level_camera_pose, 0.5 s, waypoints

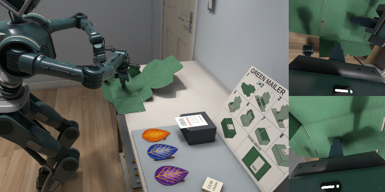R -121 683 1337, 0 96 28, 27 27 -93, 0. L -225 638 1377, 22 92 -31, 26 -36 -90, 0. Base. Camera 1479, 0 49 87, 100 0 0
R470671584500596528527527407000 L444660594522592469526464410000 B500500500

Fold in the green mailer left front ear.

R469673584500596527527526407000 L441663592520593468525464410000
